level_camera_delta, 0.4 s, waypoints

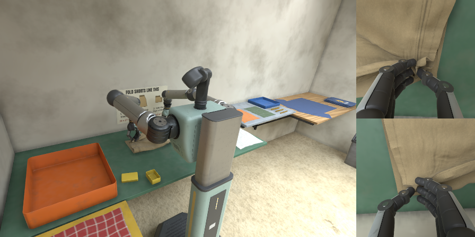R -56 789 1610, -1 100 1, -84 0 -54, 4, tips 0 -11 145, 23 8 146, 0 10 147, -23 9 146. L -300 795 1309, -1 100 0, -85 -1 -53, 4, tips 0 11 145, 23 -8 146, 0 -11 147, -23 -10 147. Base. Camera 830, 3 42 91, 100 -7 0

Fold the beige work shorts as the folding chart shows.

R505500504500501500509t500496500i500507500m500504499r500506500 L495501498500499500508t500505501i500494501m500497498r500495500 B499500500
